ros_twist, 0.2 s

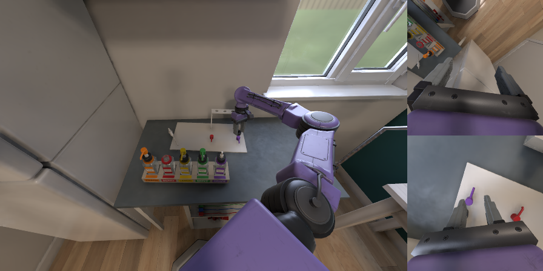R 433 -559 99, -19 7 -98, 18 98 4, 40. L 380 249 533, 0 0 -100, 0 100 0, 94. Base. Head -38 46. Camera 114 -50 650, 55 -43 -72, -61 -79 0

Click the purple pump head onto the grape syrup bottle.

right_twist: {linear: {x: 0.006, y: -0.046, z: -0.084}, angular: {x: -0.05, y: 0.04, z: -0.34}}
right_gripper: {position: 0.040}
left_twist: {linear: {x: 0.000, y: 0.000, z: 0.000}, angular: {x: 0.00, y: 0.00, z: 0.00}}
left_gripper: {position: 0.094}
cmd_vel: {linear: {x: 0.000, y: 0.000}, angular: {z: 0.00}}
head: {pan: 0.00, tilt: 0.00}
